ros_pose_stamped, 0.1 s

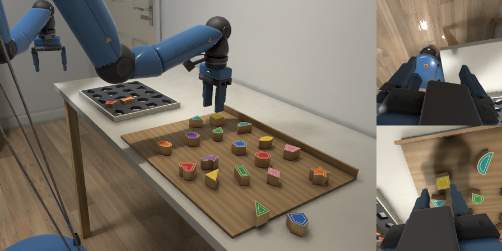R 543 -271 70, -1 1 -100, -12 -99 -1, 45. L 356 447 68, 0 0 -100, 87 -50 0, 94. Base. Camera -227 -974 462, 63 66 -41, 73 -68 2
right_pose: {position: {x: 0.5430, y: -0.2707, z: 0.0701}, orientation: {x: -0.998, y: 0.062, z: 0.003, w: 0.004}}
right_gripper: {position: 0.0454}
left_pose: {position: {x: 0.3555, y: 0.4468, z: 0.0683}, orientation: {x: 0.865, y: 0.502, z: 0.000, w: 0.001}}
left_gripper: {position: 0.0940}
base: {forward: 0.0000, left: 0.0000, turn_left: 0.000}

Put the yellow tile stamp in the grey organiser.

right_pose: {position: {x: 0.5491, y: -0.2804, z: 0.0658}, orientation: {x: -0.999, y: 0.053, z: 0.000, w: 0.001}}
left_pose: {position: {x: 0.3553, y: 0.4470, z: 0.0683}, orientation: {x: 0.865, y: 0.502, z: 0.000, w: 0.001}}
base: {forward: 0.0000, left: 0.0001, turn_left: 0.000}
